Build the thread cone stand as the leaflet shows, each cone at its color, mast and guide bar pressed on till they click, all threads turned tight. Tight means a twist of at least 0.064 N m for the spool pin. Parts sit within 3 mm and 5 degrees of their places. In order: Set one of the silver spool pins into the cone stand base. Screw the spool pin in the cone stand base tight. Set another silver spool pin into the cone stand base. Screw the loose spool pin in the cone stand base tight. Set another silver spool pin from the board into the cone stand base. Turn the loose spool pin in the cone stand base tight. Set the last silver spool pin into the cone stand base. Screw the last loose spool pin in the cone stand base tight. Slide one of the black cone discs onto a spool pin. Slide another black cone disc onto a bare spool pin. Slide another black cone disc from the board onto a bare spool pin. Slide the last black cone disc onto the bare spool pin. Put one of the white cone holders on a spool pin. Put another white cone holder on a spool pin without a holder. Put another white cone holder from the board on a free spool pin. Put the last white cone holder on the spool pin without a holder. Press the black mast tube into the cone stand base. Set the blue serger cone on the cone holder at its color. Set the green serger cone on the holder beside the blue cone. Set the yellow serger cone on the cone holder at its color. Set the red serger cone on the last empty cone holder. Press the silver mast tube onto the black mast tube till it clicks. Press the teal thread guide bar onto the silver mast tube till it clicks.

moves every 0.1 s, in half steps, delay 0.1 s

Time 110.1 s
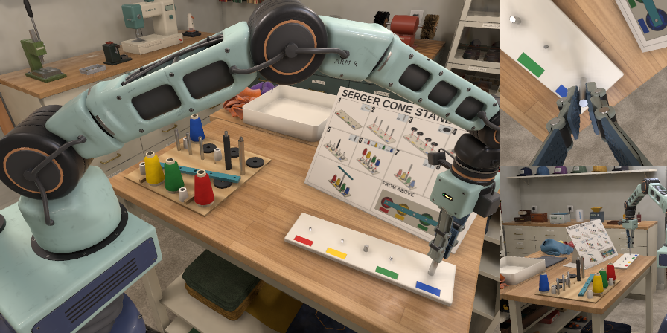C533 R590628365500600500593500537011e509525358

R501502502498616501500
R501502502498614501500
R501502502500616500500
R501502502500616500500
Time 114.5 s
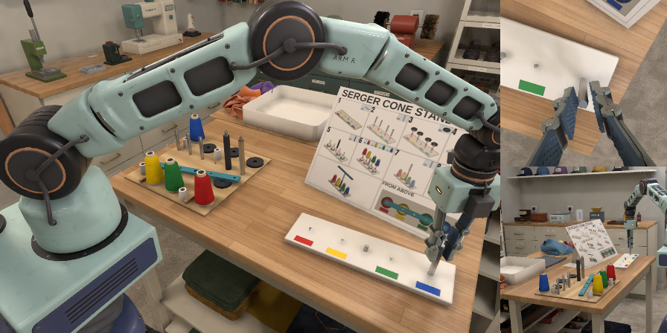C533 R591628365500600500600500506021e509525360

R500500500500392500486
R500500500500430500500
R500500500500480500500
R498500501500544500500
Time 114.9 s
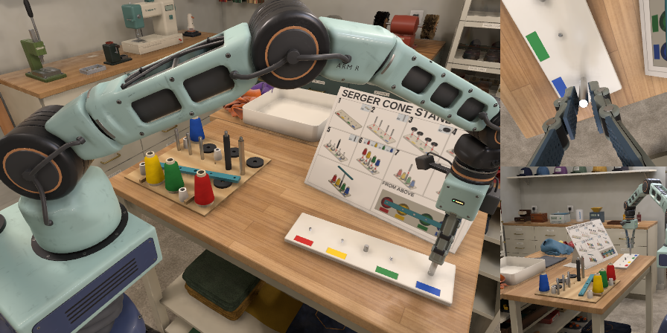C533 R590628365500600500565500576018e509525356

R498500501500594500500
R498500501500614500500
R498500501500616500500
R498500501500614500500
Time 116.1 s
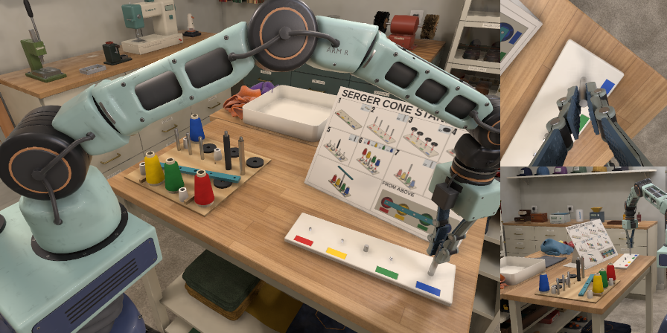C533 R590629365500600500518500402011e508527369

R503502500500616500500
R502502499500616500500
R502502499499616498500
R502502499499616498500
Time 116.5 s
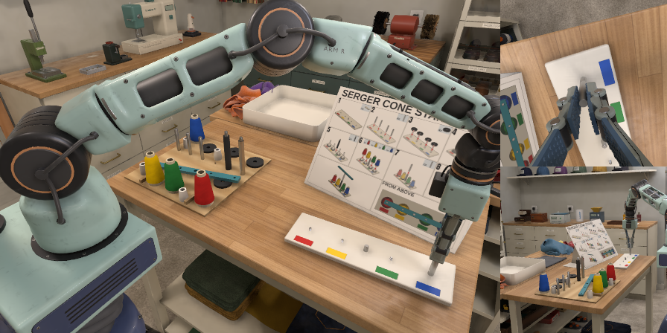C533 R590629365500600500446500416011e508528373

R502502499500616500500
R502502499500614500500
R502502499498616501500
R499502498498616501500
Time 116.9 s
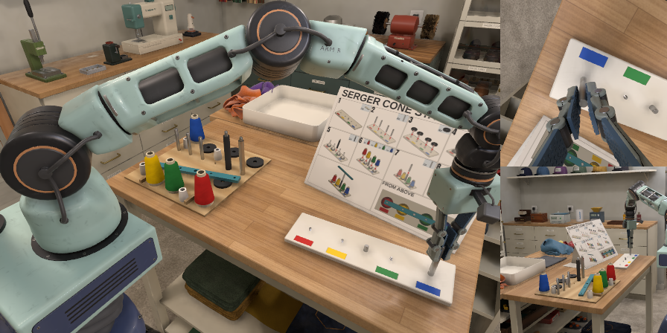C533 R590629366500600500401500486011e508530377

R499500498500608500510e497514522
R499500498500570500500
R499500498498518501500
R500500500499458498500
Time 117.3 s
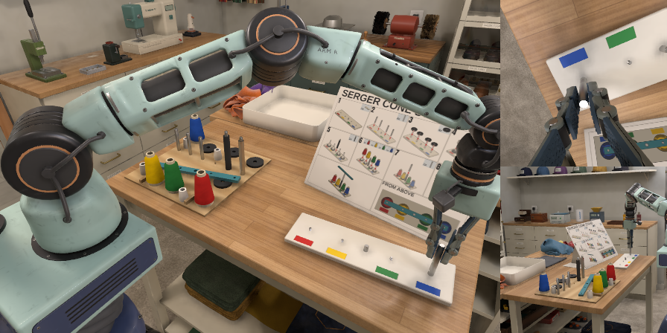C533 R590629365500600500421500562014e507533381

R500502500500410500500
R500500500500388500500
R502500499500386500500
R500500500500384500500
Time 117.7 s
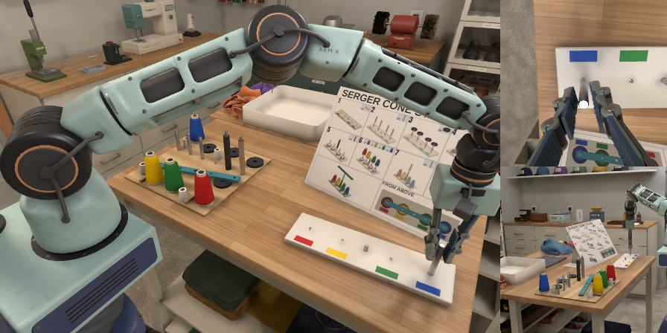C533 R590629365500600500401500517021e507532378

R500500500500386500500
R500498500500384500500
R500500500500384500500
R500500500500386500500
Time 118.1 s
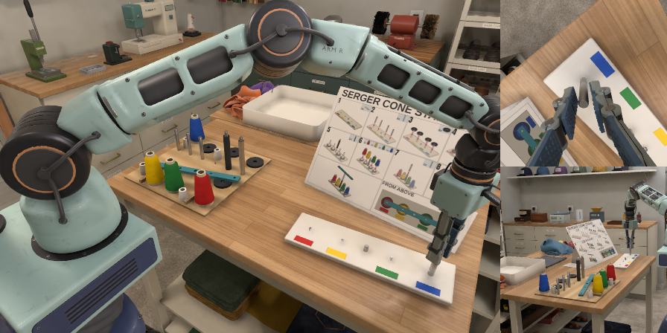C533 R590629365500600500424500435021e508529374

R500500500500386500500
R500500500500384500500
R500500500500386500500
R500500500500384500500e502496486
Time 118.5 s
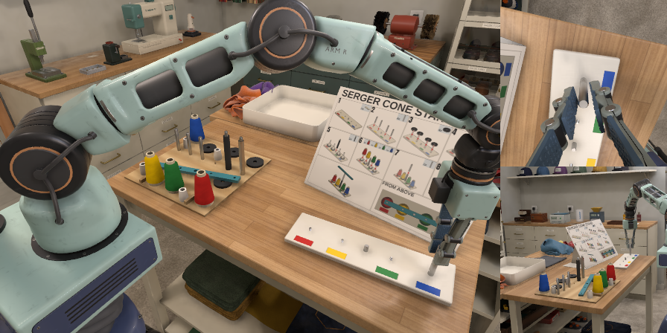C533 R590629365500600500498500400021e508527370

R500500500500384500500
R498500501500386500500
R500498500500384500500
R500500500500384500500
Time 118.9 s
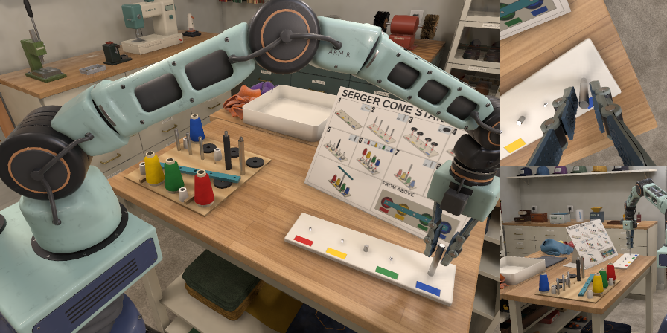C533 R590629365500600500567500426021e508526366

R502500499500384500500
R500500500500386500500
R500500500500384500500
R500502500500384500500
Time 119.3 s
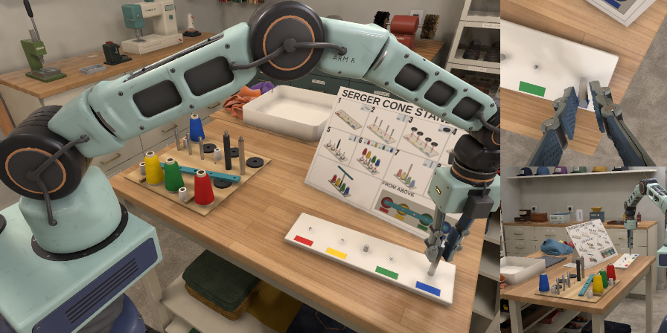C533 R590629365500600500599500513021e509525360

R500502500500392500500
R500500500500434500500
R500500500500476500500
hold
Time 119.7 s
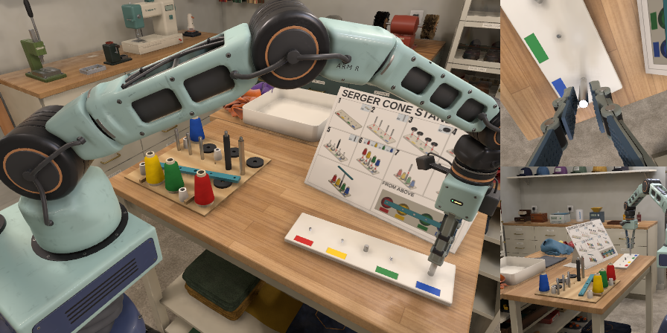C533 R590629365500600500566500575021e509525356

hold
R498500501500498500486
R498500501500504500500
R500500500500546500500
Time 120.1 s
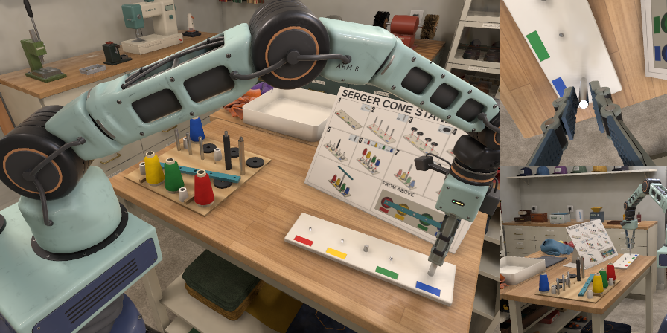C533 R590629365500600500564500577020e509525356

R500500500500592500500
R500500500500612500500
R500500500500614500500
R502500499500614500500
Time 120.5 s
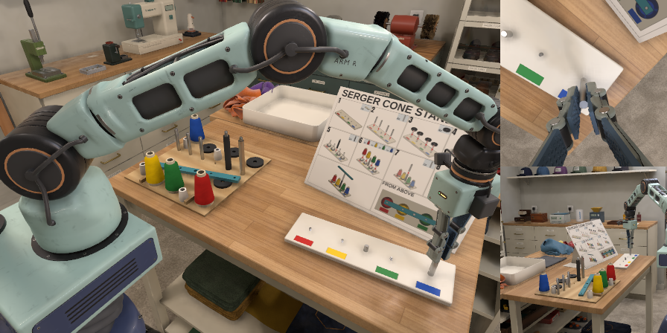C533 R590629365500600500598500521011e509525359

R500500500500614500500
R500500500498614501500
R500500500498612501500
R500500500500612500500
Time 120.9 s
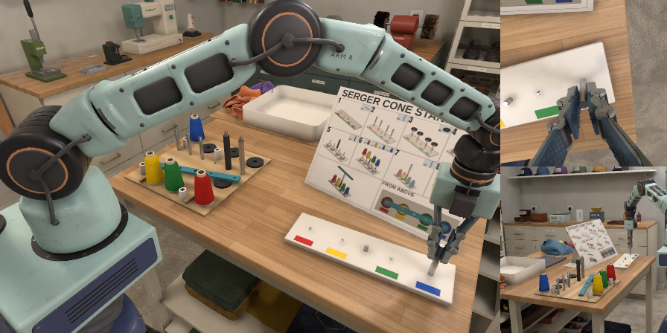C533 R590629365500600500581500441011e509526364

R500500500500614500500
R500500500500612500500e498508530
R500500500500612500500
R500500500498612501500
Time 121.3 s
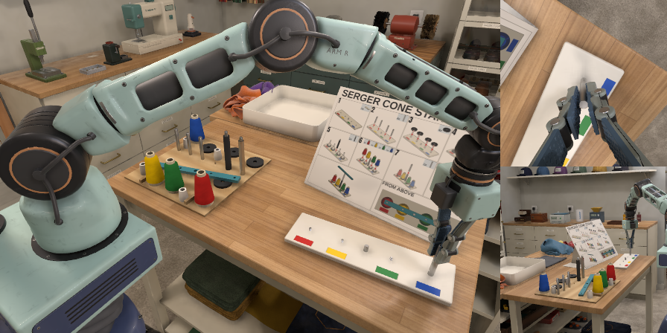C533 R590629365500600500510500400011e508527369

R500500500498614501500
R500500500500612500500
R500500500500614500500
R500500500500612500500
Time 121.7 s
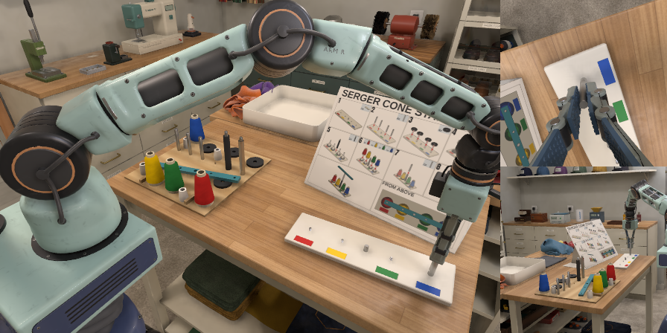C533 R590629365500600500432500427011e508529373

R500500500500612500500
R500500500500614500500
R500500500500614500500
R500500500498614501500
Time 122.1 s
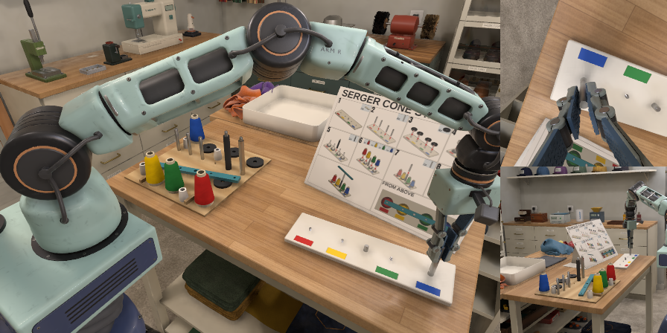C533 R590629365500600500400500502011e508531377

R500500500498614501500
R500500500500612500500
R500500500499608498500e497514522
R500500500500588500500
